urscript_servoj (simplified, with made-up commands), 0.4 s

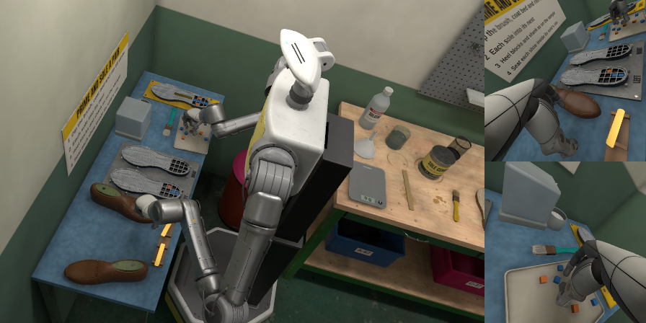R joints -17 36 -34 119 -18 -78 84, 374 -349 26, 0 0 -100, 77 -64 0, 5, tips 17 36 123, 19 66 124, 7 47 80, -11 43 71. L joints -3 44 -44 134 17 -63 19, 393 173 103, -1 0 -100, -77 64 1, 45, tips 12 -9 132, 16 -93 134, 7 -47 80, -11 -43 71. Torso joints 890. Base. Camera 231 931 1439, -6 -64 -76, -95 -18 24
right: servoj([-0.2936, 0.6242, -0.5925, 2.0766, -0.3203, -1.3604, 1.4670])
right: rq_move(243)
right: set_thumb([0.017, 0.036, 0.123])
right: set_index([0.019, 0.066, 0.124])
right: set_middle([0.007, 0.047, 0.080])
right: set_ring([-0.011, 0.043, 0.071])
left: servoj([-0.0445, 0.7625, -0.7628, 2.3459, 0.2919, -1.1050, 0.3403])
left: rq_move(145)
left: set_thumb([0.012, -0.009, 0.132])
left: set_index([0.016, -0.093, 0.134])
left: set_middle([0.007, -0.047, 0.080])
left: set_ring([-0.011, -0.043, 0.071])
set_torso([0.890])
set_base([0.000, 0.000, 0.0000])

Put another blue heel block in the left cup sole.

right: servoj([-0.2747, 0.6169, -0.5993, 2.0050, -0.3197, -1.2960, 1.4650])
right: set_thumb([0.018, 0.036, 0.123])
left: set_thumb([0.012, -0.008, 0.133])
set_base([0.000, 0.000, 0.0003])
